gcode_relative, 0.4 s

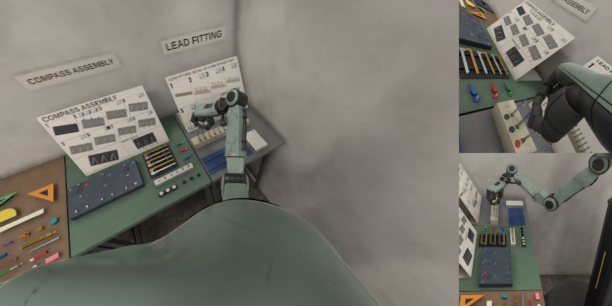R 618 297 910, -1 24 -97, 7 97 24, 0, tips 22 48 127, 26 61 128, 8 54 76, -14 52 68. Base. Head 14 56. Camera 95 14 1532, 54 14 -83, 25 -97 0

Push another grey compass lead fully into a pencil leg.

G91 G1 X0.8 Y-3.1 Z8.7 A0.0 B0.0 C0.0 S0.5
